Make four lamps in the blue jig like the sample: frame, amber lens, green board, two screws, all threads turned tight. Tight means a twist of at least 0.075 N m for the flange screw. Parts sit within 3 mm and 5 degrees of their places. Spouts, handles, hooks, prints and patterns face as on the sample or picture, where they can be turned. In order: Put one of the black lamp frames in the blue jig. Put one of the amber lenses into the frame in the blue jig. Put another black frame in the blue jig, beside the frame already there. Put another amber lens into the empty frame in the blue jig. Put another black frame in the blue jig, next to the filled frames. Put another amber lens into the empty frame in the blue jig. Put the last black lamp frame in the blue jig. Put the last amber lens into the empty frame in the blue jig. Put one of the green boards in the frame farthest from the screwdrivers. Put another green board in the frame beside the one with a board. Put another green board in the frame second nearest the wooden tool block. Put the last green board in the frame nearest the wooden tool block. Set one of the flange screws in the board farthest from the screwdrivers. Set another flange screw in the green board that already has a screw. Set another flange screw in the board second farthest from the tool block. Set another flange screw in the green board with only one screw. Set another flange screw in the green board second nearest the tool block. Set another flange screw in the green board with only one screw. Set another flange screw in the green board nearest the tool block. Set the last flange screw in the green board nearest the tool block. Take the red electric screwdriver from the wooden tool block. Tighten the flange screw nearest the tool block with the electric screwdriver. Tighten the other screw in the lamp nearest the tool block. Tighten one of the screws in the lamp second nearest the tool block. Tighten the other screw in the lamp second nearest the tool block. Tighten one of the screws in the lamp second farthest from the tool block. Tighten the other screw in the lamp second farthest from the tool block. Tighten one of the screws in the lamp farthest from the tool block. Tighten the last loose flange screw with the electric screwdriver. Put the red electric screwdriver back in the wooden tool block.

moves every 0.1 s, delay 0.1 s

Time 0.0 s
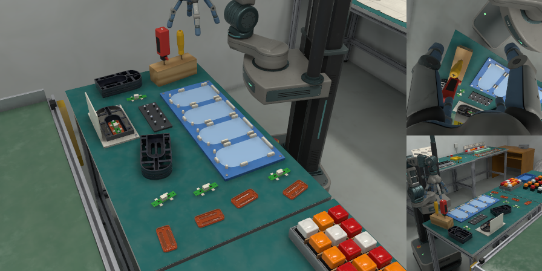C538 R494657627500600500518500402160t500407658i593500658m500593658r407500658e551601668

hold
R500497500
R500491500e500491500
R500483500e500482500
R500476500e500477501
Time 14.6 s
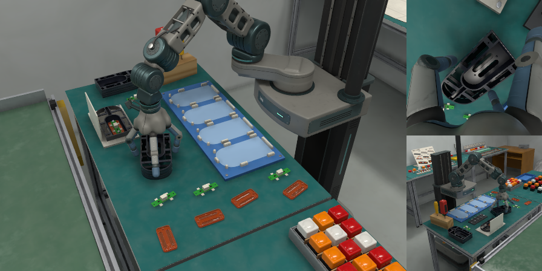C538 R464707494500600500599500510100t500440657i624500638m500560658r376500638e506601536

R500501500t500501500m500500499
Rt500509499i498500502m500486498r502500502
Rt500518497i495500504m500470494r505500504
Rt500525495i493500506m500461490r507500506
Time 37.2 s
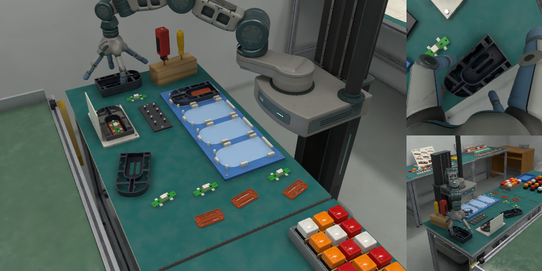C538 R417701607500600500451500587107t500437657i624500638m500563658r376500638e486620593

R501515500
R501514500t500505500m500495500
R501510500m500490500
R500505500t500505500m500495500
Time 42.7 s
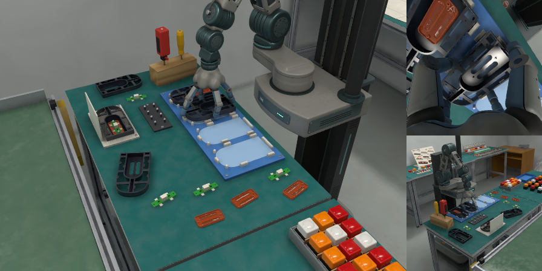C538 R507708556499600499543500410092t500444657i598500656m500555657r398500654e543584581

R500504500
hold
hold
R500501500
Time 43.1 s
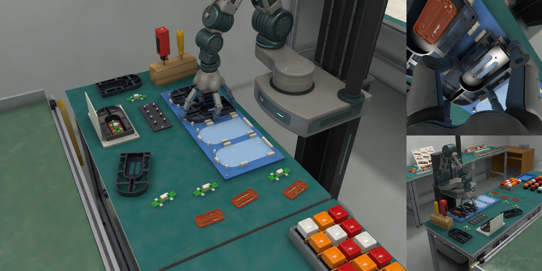C538 R507710556499600499543499410092t500444657i600500655m500555657r398500654e542585580

hold
Rt500510499i498500501m500484498
Rt500503500i499500500m500495500r501500501
R500500500t500499500i499500500m500501500r501500500
R500499500t500497500i499500500m500503500r501500500
Rt500495500m500505500
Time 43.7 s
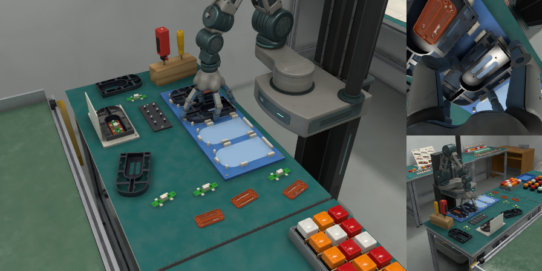C538 R507710556499600498543499410095t500443657i601500654m500557658r397500653e542585580

Ri499500501
hold
Rm500501500
hold
R500499500
R500495500
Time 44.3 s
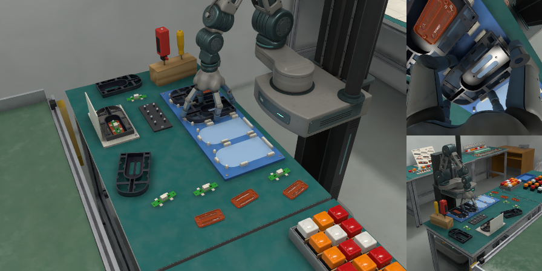C538 R507709556499600498543499410104t500438657i601500654m500561658r398500653e542585581

R500491500t500505501i523500484m500495500r478500484
R500486499500501500500
R500483496501502500500t500505500
R500488488501504499500t500505500m500495500r492500494
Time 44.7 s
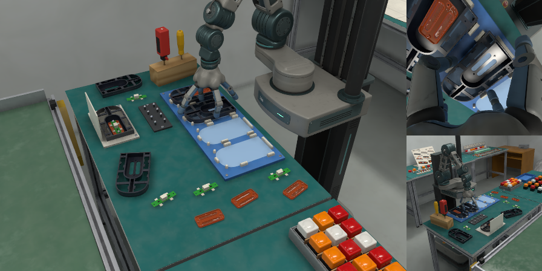C538 R507706556499600498542499409097t500442658i616500645m500558658r384500644e545584582

R499495479501507499500t500505500i503500497m500495500
R499499467501512499500t500506499i500500501m500490499r499500500
R500500457501517499500t500502500i501500499m500498500
R499500449500519500500
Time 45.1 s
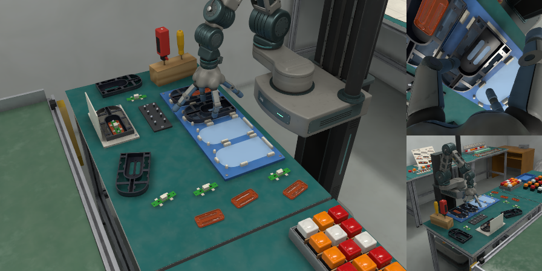C538 R507702547500600500532500405085t500448658i623500639m500552658r376500638e544584579

R499500446500519500500
R500500446500520500500
R500500446499521500500e489512469
R499500446499520500500e490513469
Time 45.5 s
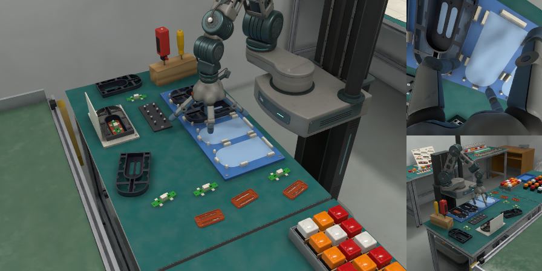C538 R507702525500600501504501400085t500448658i624500638m500552658r376500638e537586566

R500500446499520500500e490514467
R499500445499520500500
R499500446499520500500
R499500446499520500500
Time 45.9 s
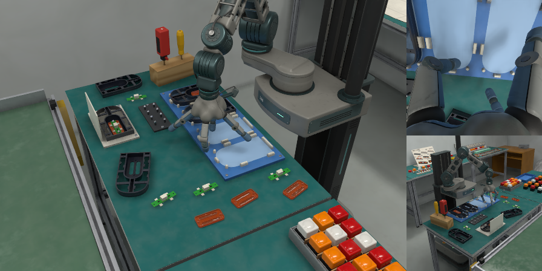C538 R506702501500600500473501404085t500448658i624500638m500552658r376500638e532592551

R500500446500521500500
R500500446500521500500
R499500446499520501500
R499500446499520501500
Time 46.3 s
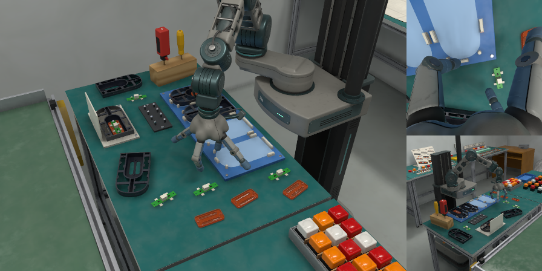C538 R506702478501600501445501416085t500448658i624500638m500552658r376500638e527599535

R500500446499520500500
R500501445499520500500e494523460
R499501446499520500500
R499500450499518501500
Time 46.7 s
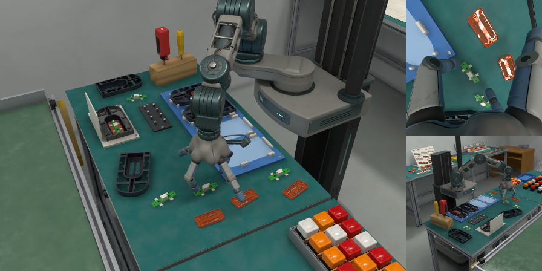C538 R505702455501600501423501437085t500448658i624500638m500552658r376500638e524607517

R500501456499516501500
R500505467499512500500
R500508478499508500500
R499509489500504500500
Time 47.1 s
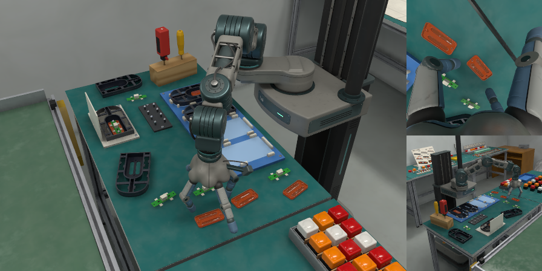C538 R505703436500600500410501457085t500448658i624500638m500552658r376500638e523615502

R500507496
R500504499499501501500
hold
hold
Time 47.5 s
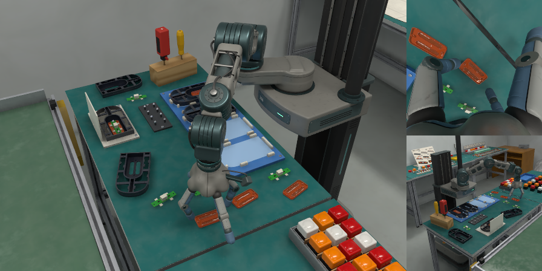C538 R505707433500600500408500461085t500448658i624500638m500552658r376500638e523617498

hold
hold
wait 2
R499501501
R499503501
